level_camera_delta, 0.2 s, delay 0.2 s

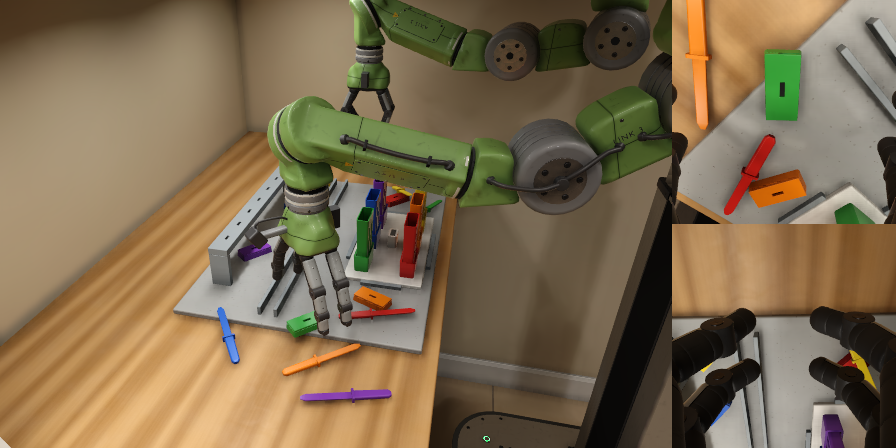R 71 410 1185, 0 100 0, 97 0 -24, 32, tips 18 -24 147, 18 24 146, -18 24 147, -18 -24 147. L -41 481 644, -1 100 0, -51 -1 86, 126, tips 18 74 147, 18 -73 147, -18 -74 146, -18 74 147. Base. Camera 549, 0 49 87, 100 0 0

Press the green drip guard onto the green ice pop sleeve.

R500500500500500500501t500500500i500500500m500500500r500500500 L500519500500500500474t500484500i500517500m500518500r500483500 B500500500
